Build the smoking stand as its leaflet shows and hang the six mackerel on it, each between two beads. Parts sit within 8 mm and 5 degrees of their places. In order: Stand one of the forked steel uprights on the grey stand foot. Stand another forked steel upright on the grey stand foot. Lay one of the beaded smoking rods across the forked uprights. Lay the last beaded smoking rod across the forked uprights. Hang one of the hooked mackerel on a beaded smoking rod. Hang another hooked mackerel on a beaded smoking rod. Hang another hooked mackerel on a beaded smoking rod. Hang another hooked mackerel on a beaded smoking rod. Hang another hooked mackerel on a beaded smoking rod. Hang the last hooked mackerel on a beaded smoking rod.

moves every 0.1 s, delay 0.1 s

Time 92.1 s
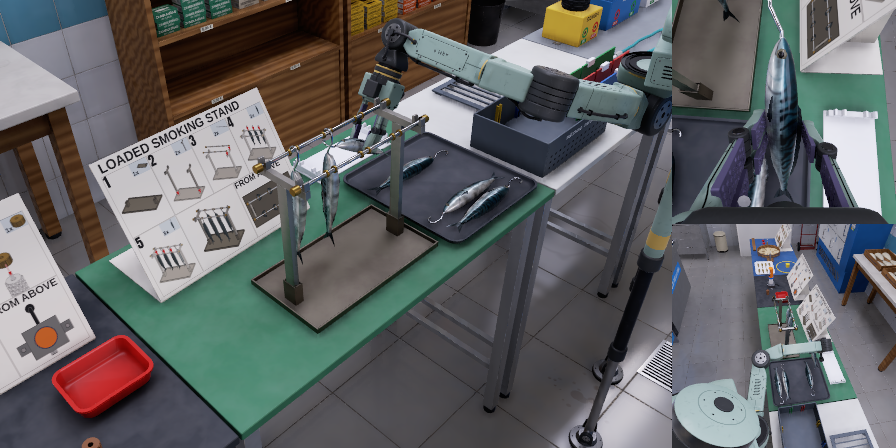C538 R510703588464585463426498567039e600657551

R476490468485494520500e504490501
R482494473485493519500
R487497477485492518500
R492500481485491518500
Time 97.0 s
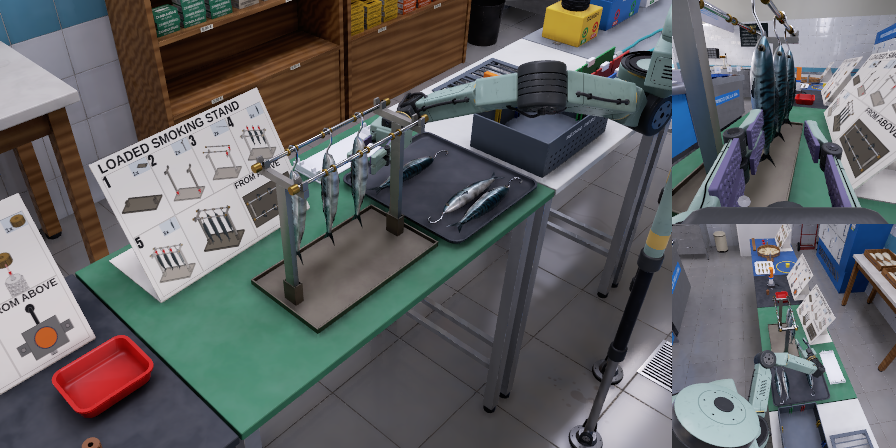C538 R510699563446501416416498554046e597656557

R534509543524506491500
R541503542524507490500
R545499540524506490500e514499480
R547496540524506489500e512504481
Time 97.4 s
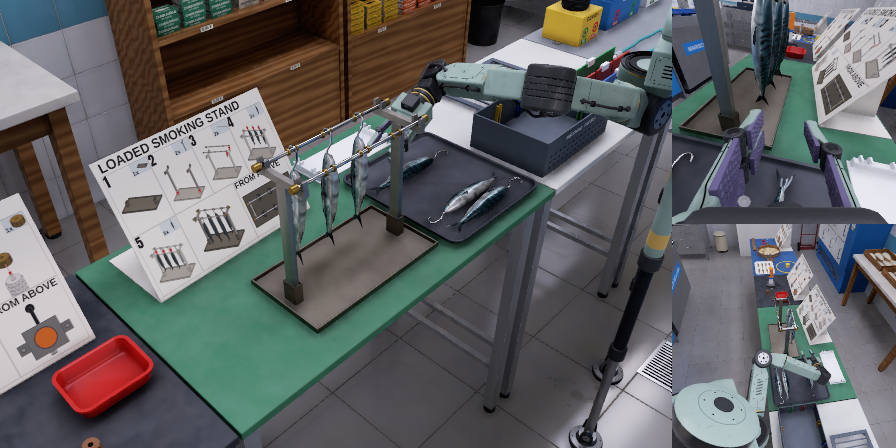C538 R522704582441533426420488559046e601654552

R548493540523506489500e510506483
R550491540523506488500e508507485
R550490538523505488500e509502488
R551489537523504488500e511495490
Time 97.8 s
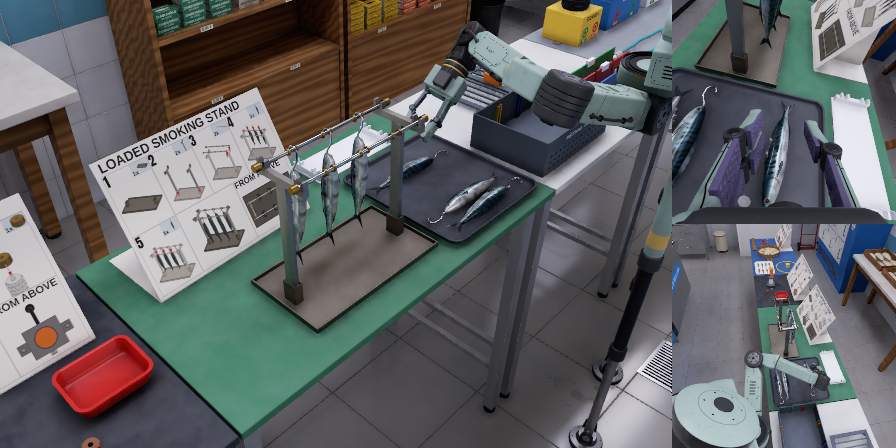C538 R545701603444568453424478561046e606657545

R552487537523504488500
R553486537524503488500
R552485537525502488500e504507492
R549484535523501488500e508498492
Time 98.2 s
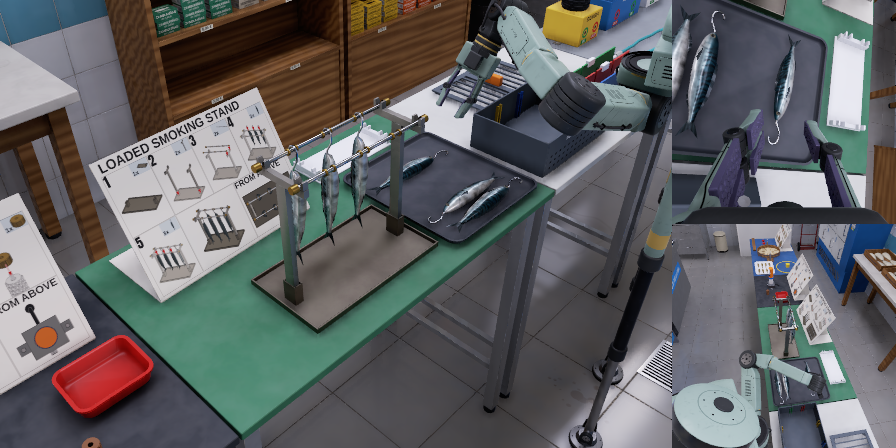C538 R568696619454587484423471557046e608658541

R544485530520501490500e506500494
R531489521515500493500
R514495510508500496500
hold
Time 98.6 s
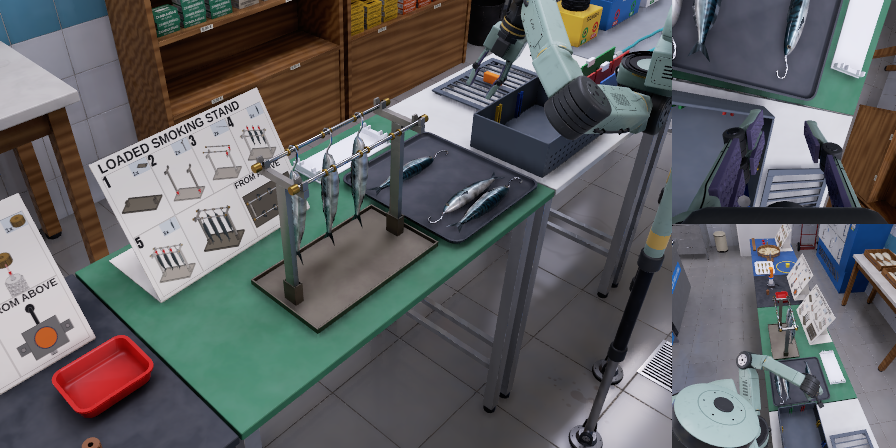C538 R586690631466593511420465548046e611658538

hold
R500500500500500499500
hold
hold
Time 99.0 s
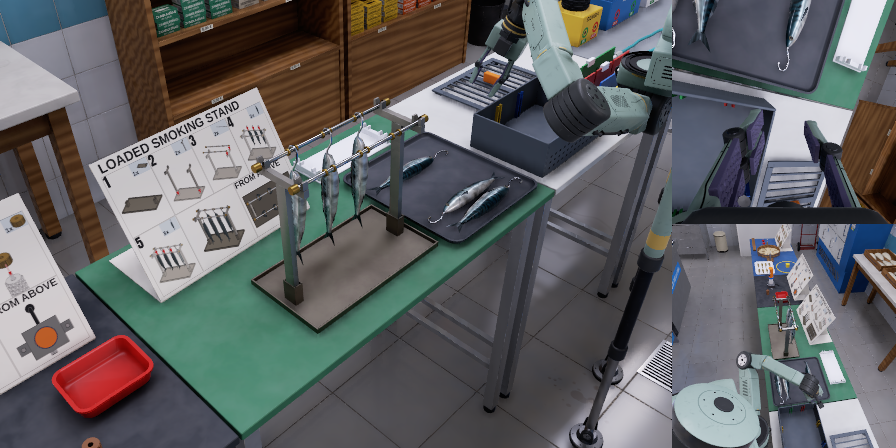C538 R587689632468594513419466548046e611659538

hold
B499503500
B498506500
B497509500
B497511500
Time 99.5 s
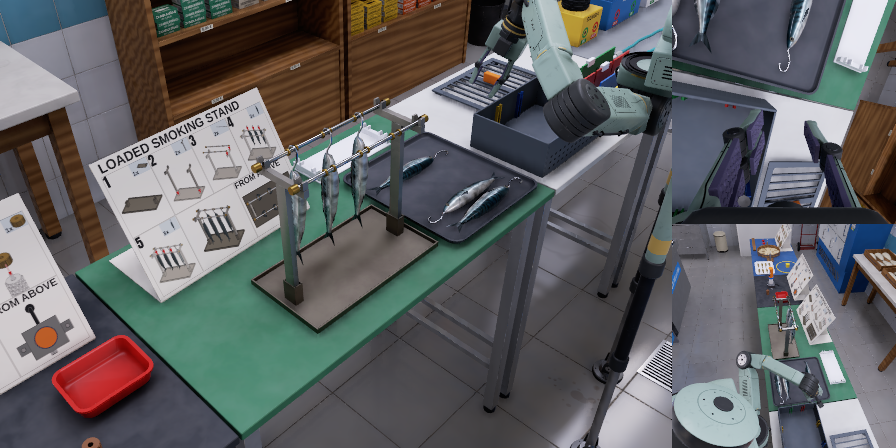C538 R587689631468594513419466548046e610659537

B496514500
B495517500
B493520500
B493523500
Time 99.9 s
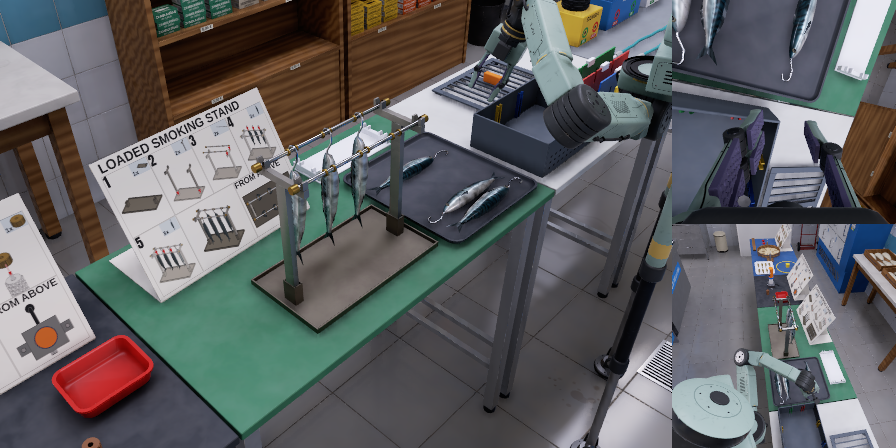C538 R585689625468594513419466548046e609659531

B492524500
B492527500
B491529500
B490532500
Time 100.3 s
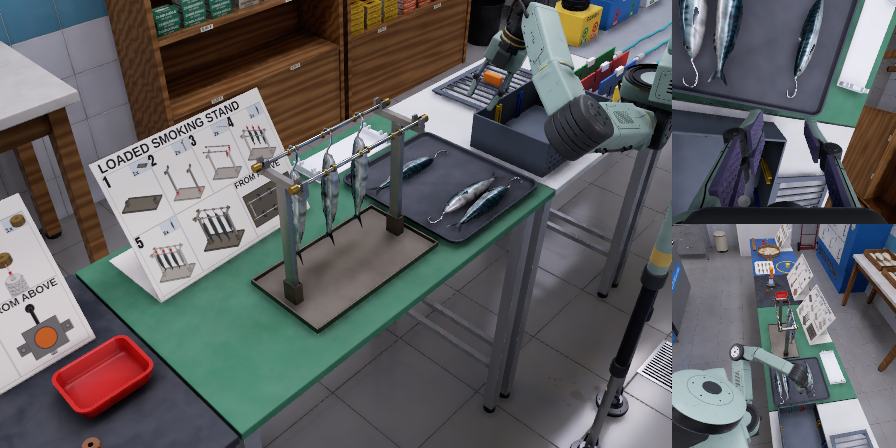C538 R583689614468594513419466548046e606659520

B489534500
B489536500
B489537500
B488538499
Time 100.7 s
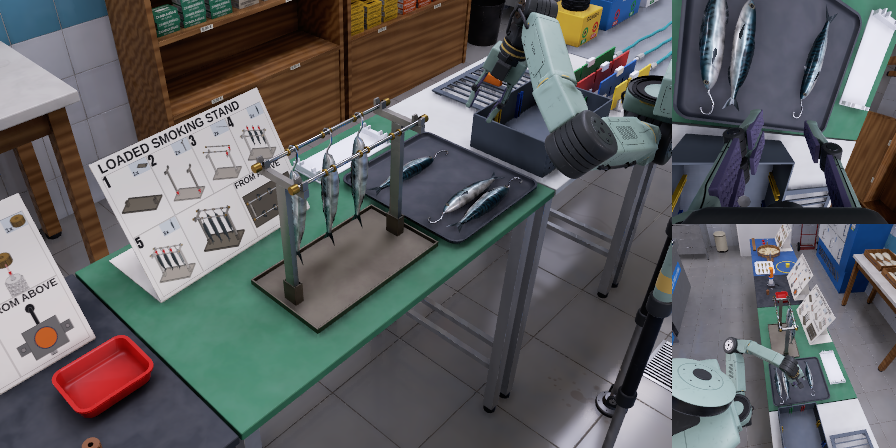C538 R579689599468594513419466548046e603659505

B487540499
B487542500
B487543500
B486544500
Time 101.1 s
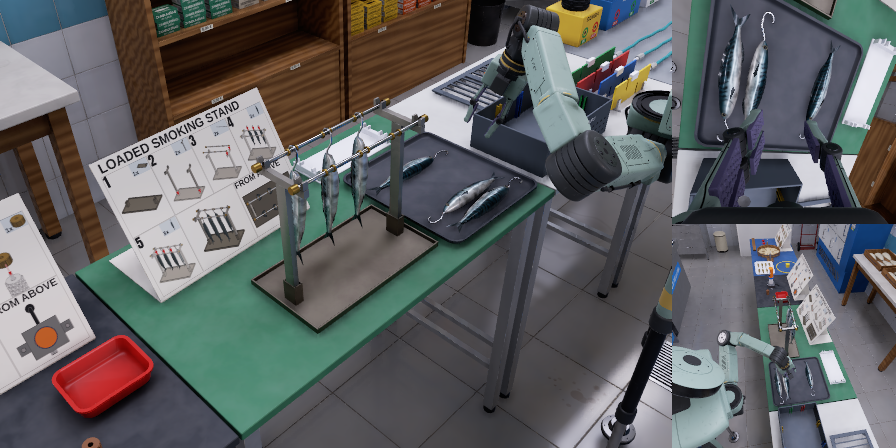C538 R576689581468594513419466548046e599659487

B486544500
B486545500
B486546500
B486545500
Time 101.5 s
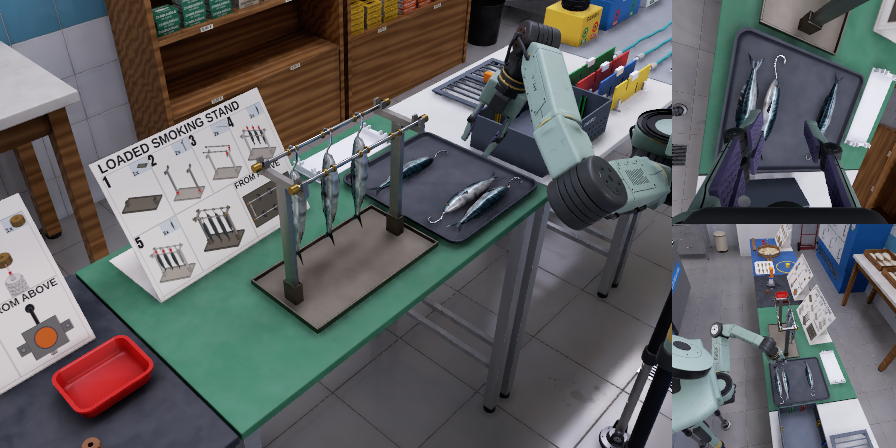C538 R571689562468594513419466548046e595659467

B486545500
B486545500
B486546500
B486544500
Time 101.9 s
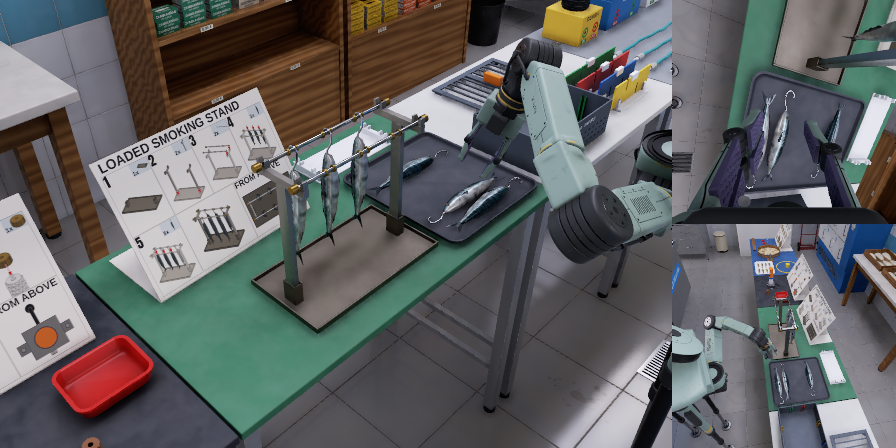C538 R567689541468594513419466548046e590659447

B486544500
B486543500
B487542500
B488540499
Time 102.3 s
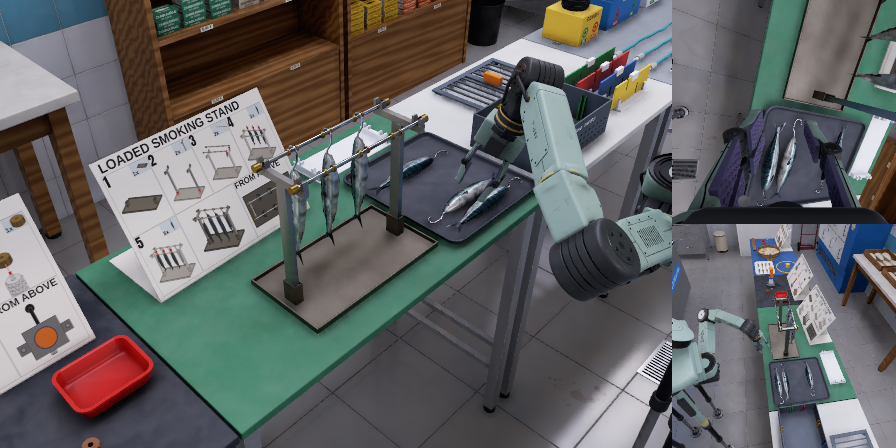C538 R562689521468594513419466548046e586659428

B488539499
B488538500
B489536500
B490533500
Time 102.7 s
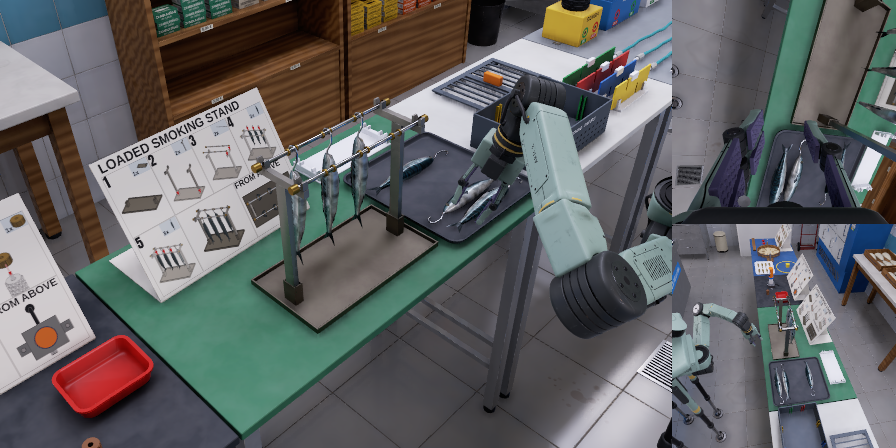C538 R558689504468594513419466548046e582659410

R500501501 B490531500
B490529500
B491528500
B492525500
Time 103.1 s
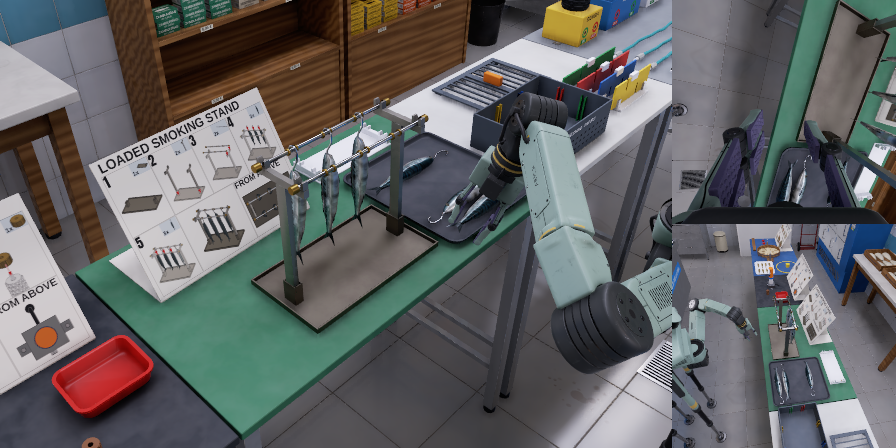C538 R555689490468594513419466548046e578659396

B494522500
B494520500
B495516500
B496513500
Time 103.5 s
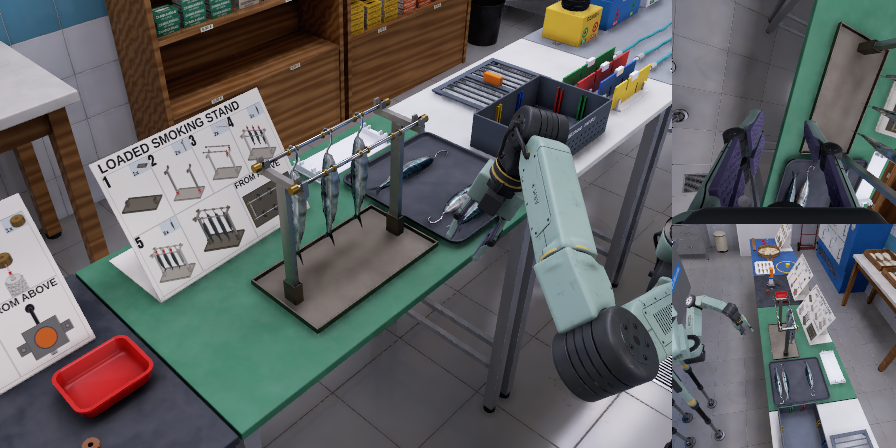C538 R553689481468594513419466548046e576659386

B497511500
B497509500
B498505500
hold
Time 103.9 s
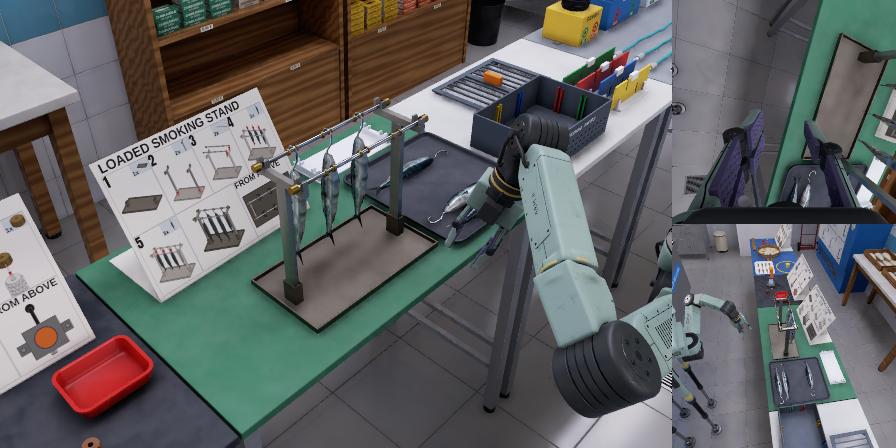C538 R552689475468594513419466548046e575659381

hold
hold
hold
R503505520497504495500
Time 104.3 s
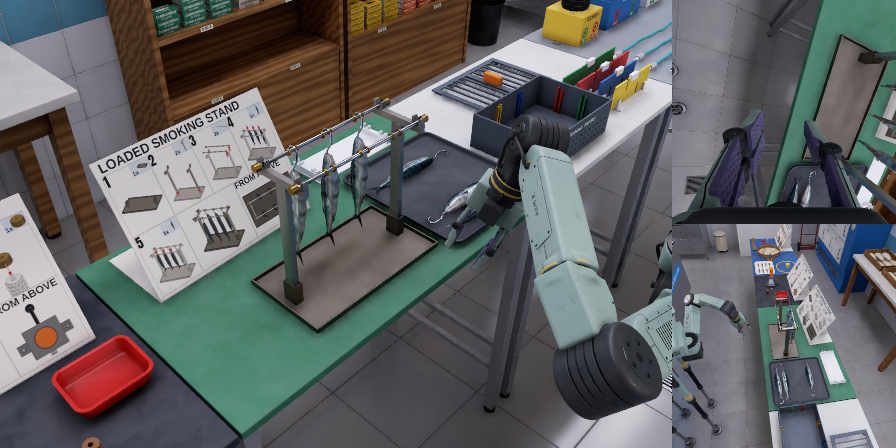C538 R552689475468594513419466548046e575659380

R505510542493507491500
R506512556491508489500
R508512559491508489500
R510511562492507490500
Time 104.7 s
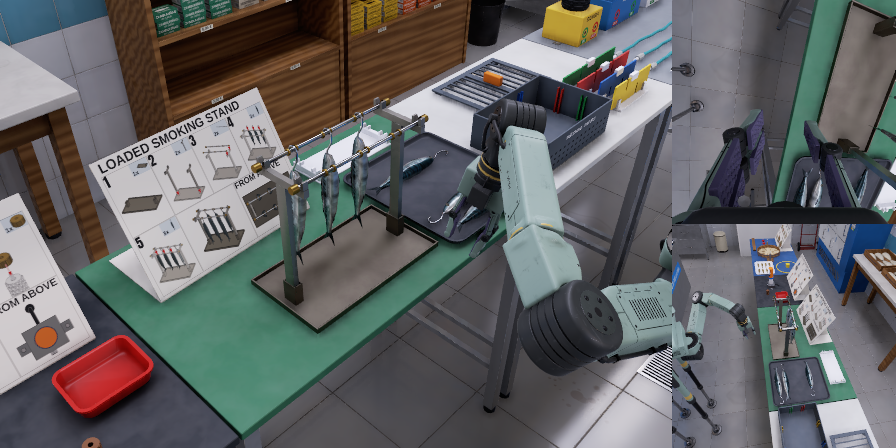C538 R553692486477597508420477555046e565653397

R510511564492506491500
R509511562493505492500
R509511561494504493500
R510511563495504494500
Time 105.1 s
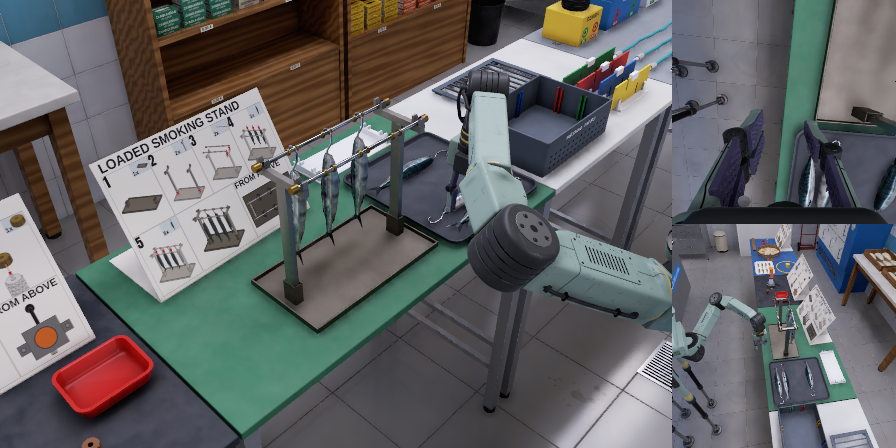C538 R557697513493600496424497565046e555649430

R511511564496503495500
R511512562496502495500
R510513562497502495500
R511516562498502495500
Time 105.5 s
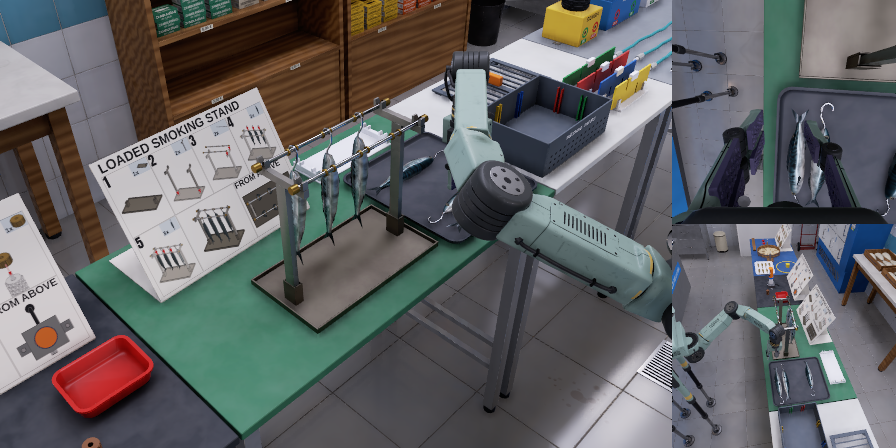C538 R561702540503599487427511568046e555653462

R512518560499501495500
R512522559500501495500
R511525553502501496500
R510527536502501497500
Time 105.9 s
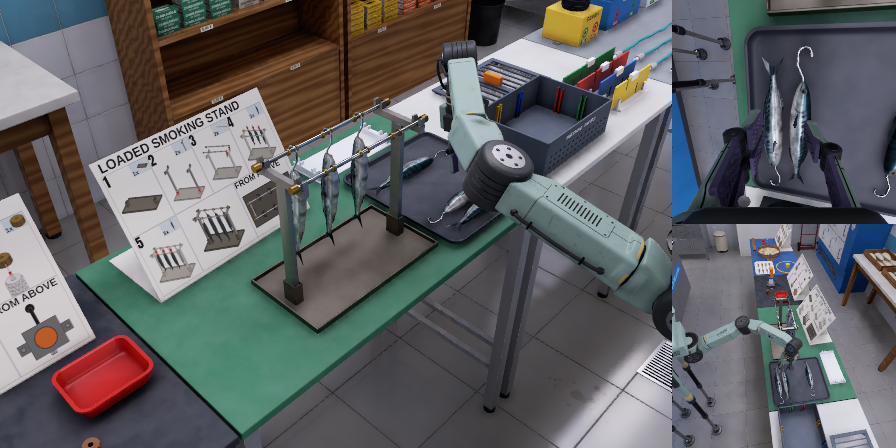C538 R567710569512598483431521569046e565663491

R506525516502500499500
R502516504502500500500
hold
hold
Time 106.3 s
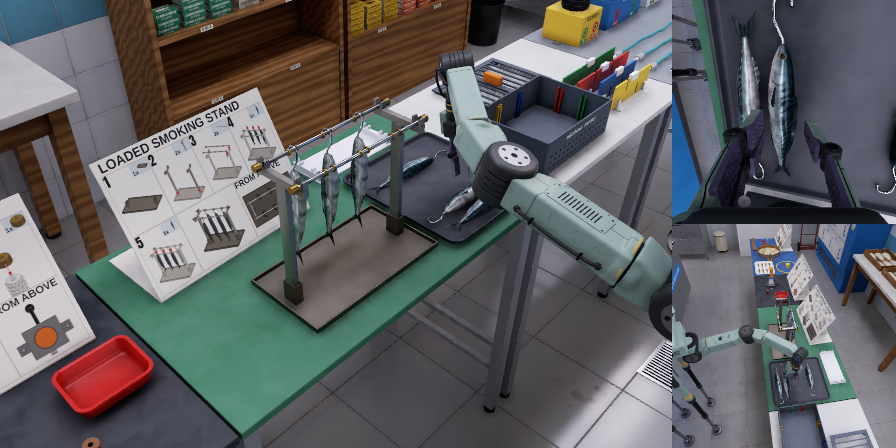C538 R570719579515598484432522570046e570669499

hold
hold
R500505499
R500510498
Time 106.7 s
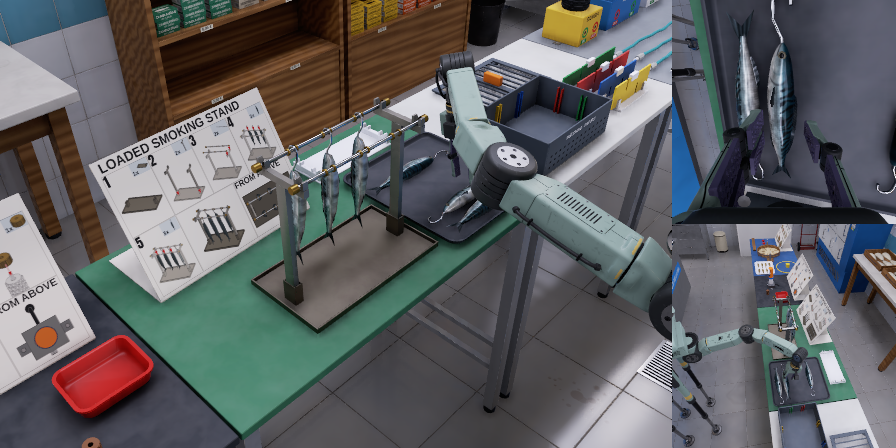C538 R570720579515598485432521570046e569669499

R501514498
R501514498
R502515497
R502514497
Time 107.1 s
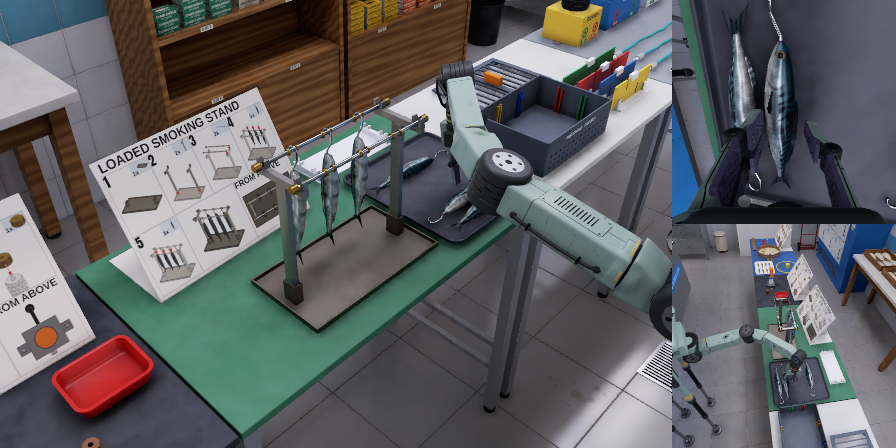C538 R570725578515598485432521570046e567671498

R501511498
R501507499
R501503500
hold
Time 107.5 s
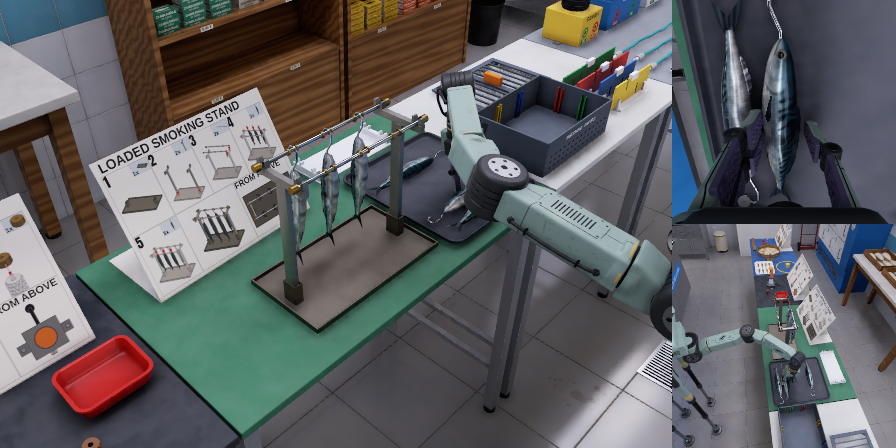C538 R571730577514598485432521570046e566674496

R500501500500500500488
hold
hold
hold
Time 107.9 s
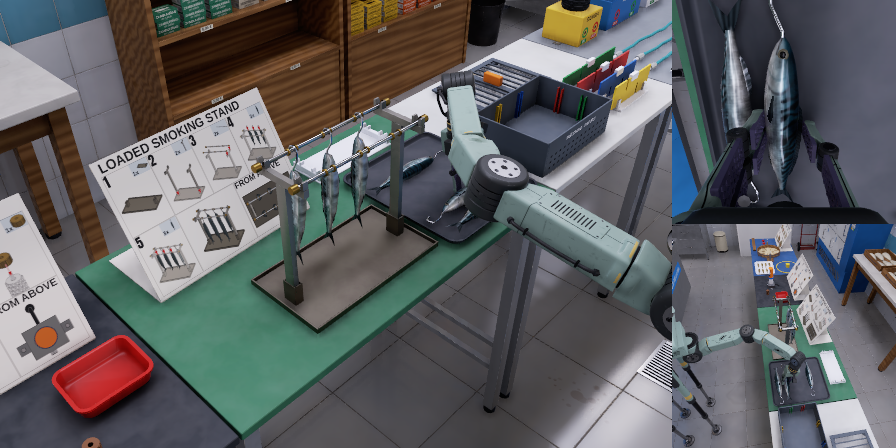C538 R571730577514598485432521570041e566674496

hold
hold
R502494502500499500500
R505486503500498500500
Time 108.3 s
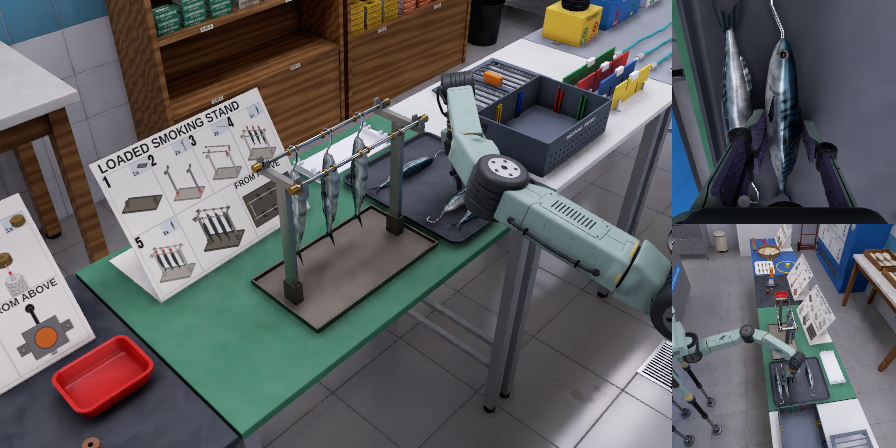C538 R571730577515598485432521570039e566674496

R508477502499495499500
R509472499497491498500
R511471495495485496500
R512472491494480495500
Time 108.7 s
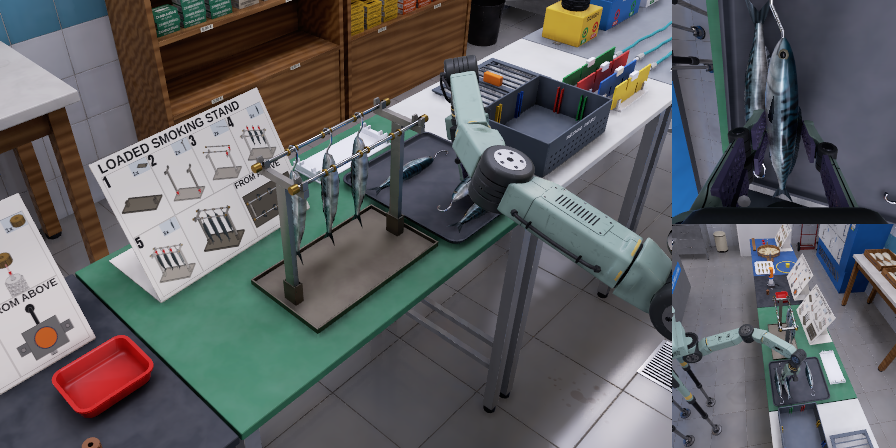C538 R574720577519597484425525561039e568670498

R512472488493477495500
R512472487492476494500
R512472487493476493500
R512473487494476492500
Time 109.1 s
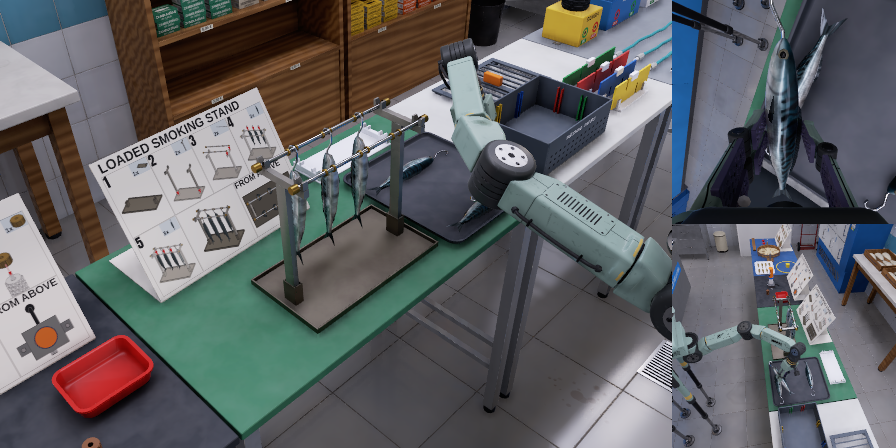C538 R580707573532593483411536529039e567666495

R511474486494476491500
R511474486494476491500
R510474487494477491500
R510474486494477491500
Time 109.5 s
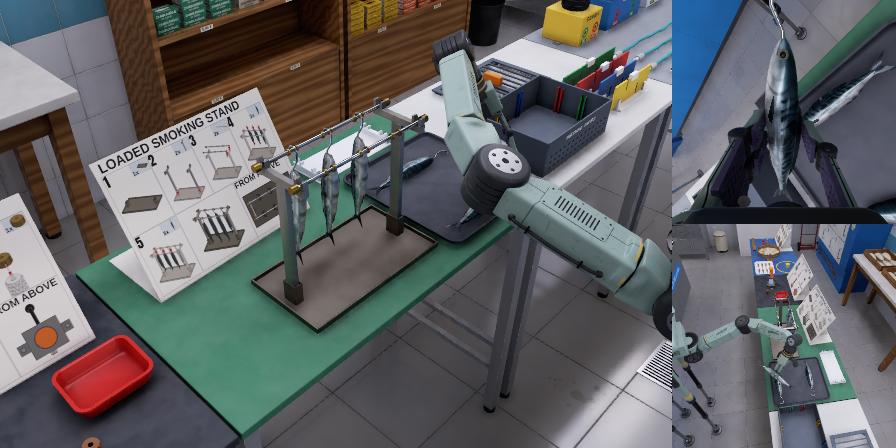C538 R585696567548587490412548493039e562662486

R508476485494477490500
R507477485495476489500e487491466
R506477485495476489500
R504479484494478489500
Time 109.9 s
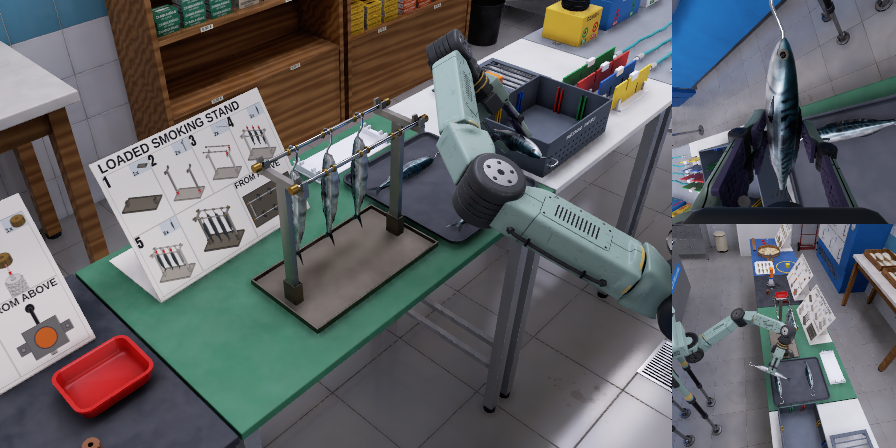C538 R588687561560580501426556464039e557658473

R503481484494478488500e487506464
R501481483495477487500e486511461
R499483482495478487500
R497485481494478486500
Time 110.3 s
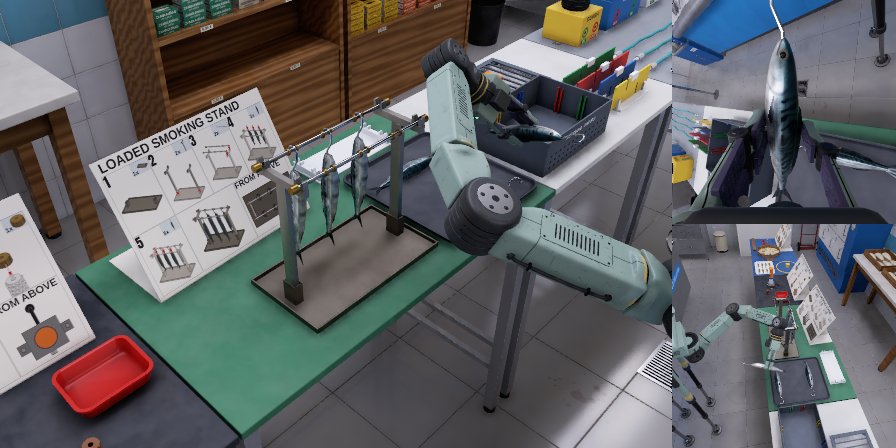C538 R590677553571568520458563435039e552659456

R495488481493479486500
R492490480493480486500
R489493479493481485500
R486495477493480484500
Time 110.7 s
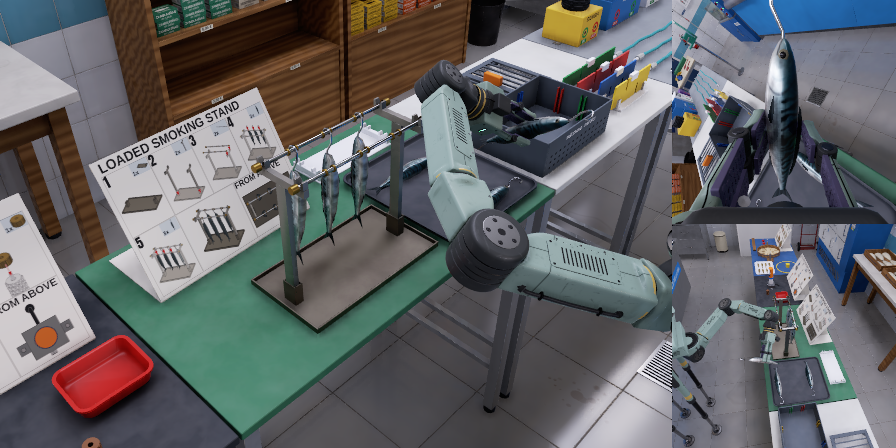C538 R587672545575555537494561421039e550660437

R484498477493482484500
R481501477492482484500
R477505476492482484500
R473509475492482483500
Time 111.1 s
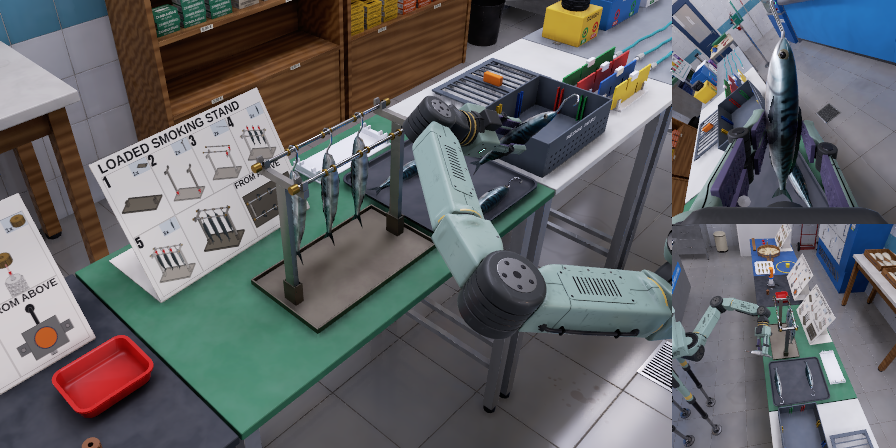C538 R580672535574542553531548418039e552663418

R470512474492483482500
R468515474492484482500
R464519474492484482500
R461522474493485481500
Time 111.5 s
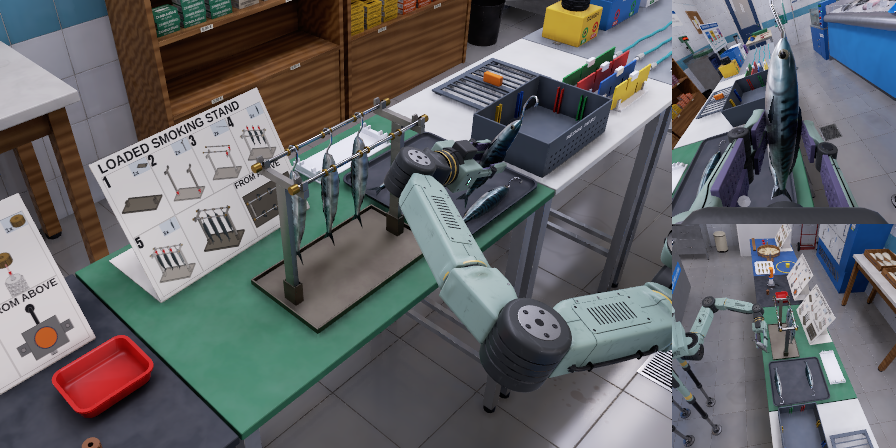C538 R568677525569532565559529424039e557669400

R458524474494485480500e512518474
R457526476495486480500e510516480
R453529475494486479500e508518484
R454530476494487479500
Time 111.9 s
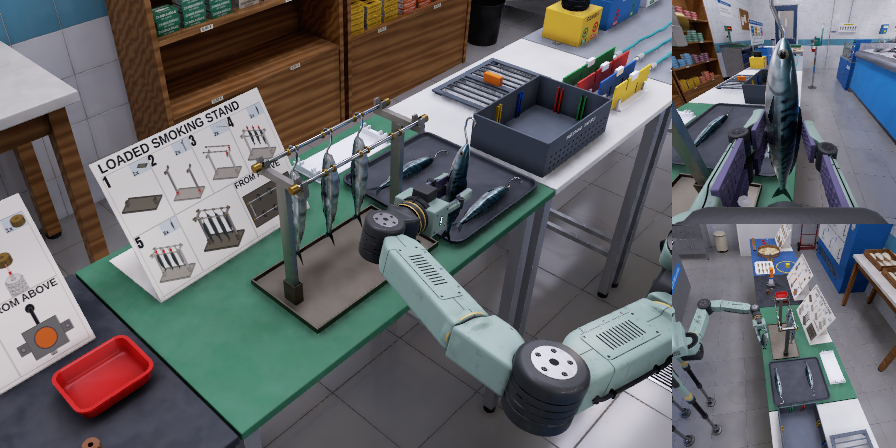C538 R548689512559517579581498441039e562677389

R461526480496489483500
R470520485497492487500
R484510492498496493500
hold
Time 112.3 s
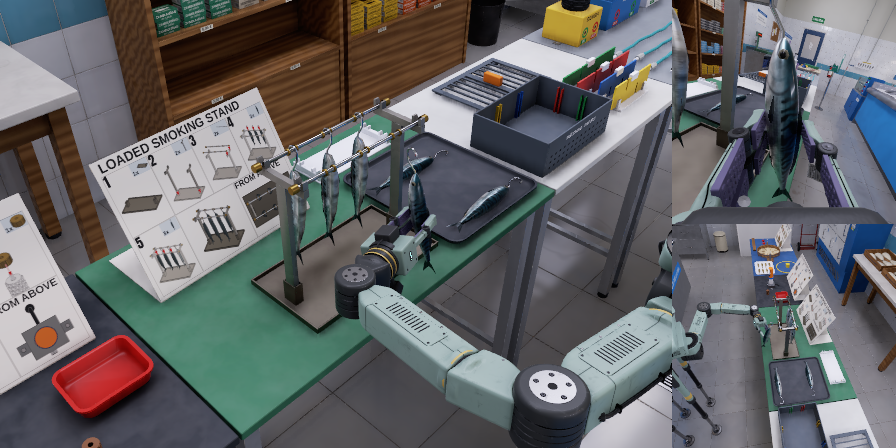C538 R532699504550509586585475454039e563684385

hold
R501499501500500500500
R500500501
R496501506499499499500
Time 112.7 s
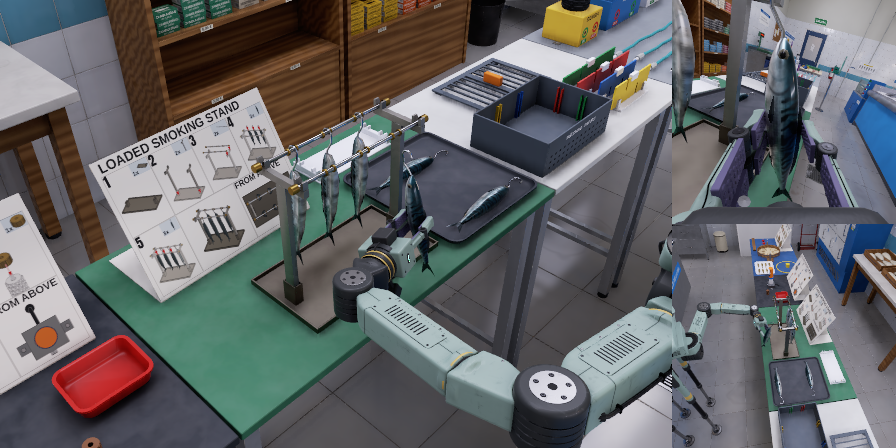C538 R532699504549509586585474454039e563685385

R491502512499498499500
R486503520499497499500
R482502524498497499500
R484493520499498499500
